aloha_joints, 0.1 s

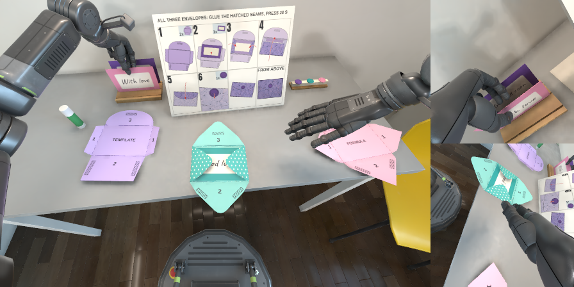R joints 98 78 -82 117 110 -76 -42, 389 -294 121, -3 -17 -98, 17 97 -18, 30, tips 56 103 75, 27 144 97, 4 153 102, -18 145 97, -40 123 85. L joints 86 37 -61 65 58 -73 25, 696 296 113, -5 -1 -100, -100 -2 5, 20, tips 15 -29 125, 24 -64 126, 6 -64 125, -10 -41 66, -21 -39 60. Torso joints 186. Base. Head 0 49. Camera 148 -1 494, 53 0 -85, 0 -100 0
[1.504, 0.652, -1.069, 1.140, 1.007, -1.275, 0.434, 0.21, 0.015, -0.029, 0.125, 0.024, -0.064, 0.126, 0.006, -0.064, 0.125, -0.010, -0.041, 0.066, -0.021, -0.039, 0.060, 1.705, 1.354, -1.427, 2.039, 1.928, -1.327, -0.729, 0.31, 0.056, 0.103, 0.075, 0.027, 0.144, 0.097, 0.004, 0.153, 0.102, -0.018, 0.145, 0.097, -0.040, 0.123, 0.085, 0.186, 0.000, 0.000, 0.000, -0.001, 0.851]

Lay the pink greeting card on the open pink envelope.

[1.504, 0.652, -1.068, 1.139, 1.008, -1.275, 0.434, 0.14, 0.015, -0.035, 0.125, 0.024, -0.058, 0.126, 0.006, -0.059, 0.125, -0.010, -0.041, 0.066, -0.021, -0.039, 0.060, 1.705, 1.354, -1.427, 2.039, 1.928, -1.327, -0.729, 0.31, 0.056, 0.104, 0.075, 0.027, 0.144, 0.097, 0.004, 0.153, 0.102, -0.018, 0.145, 0.097, -0.040, 0.123, 0.085, 0.186, 0.000, 0.000, 0.000, -0.001, 0.850]
